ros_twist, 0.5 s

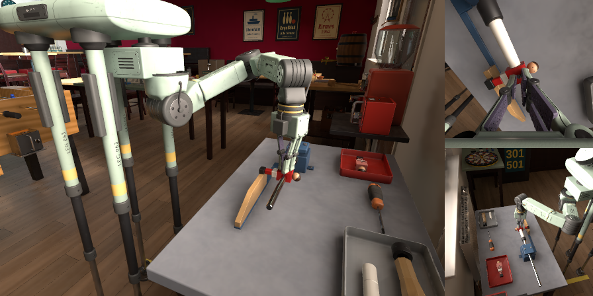R 595 8 877, 0 0 -100, 91 -41 0, 8. Base. Camera 700 -638 1177, -39 85 -36, 91 41 -1

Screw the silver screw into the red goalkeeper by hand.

twist: {linear: {x: -0.006, y: 0.011, z: 0.000}, angular: {x: 0.00, y: 0.00, z: -2.24}}
gripper: {position: 0.005}
cmd_vel: {linear: {x: 0.000, y: 0.000}, angular: {z: 0.000}}
